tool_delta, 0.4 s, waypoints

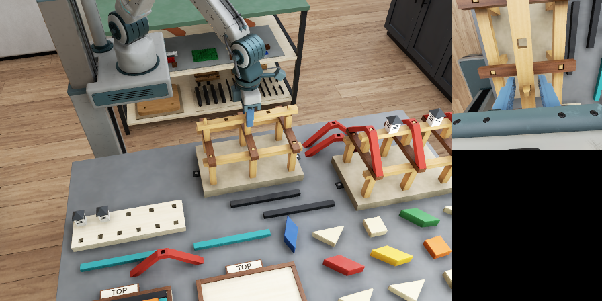R 38 753 844, 0 100 0, 19 0 -98, 36. Base. Camera 1816, -3 73 69, 100 4 0

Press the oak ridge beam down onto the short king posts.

R500500480 B500500500
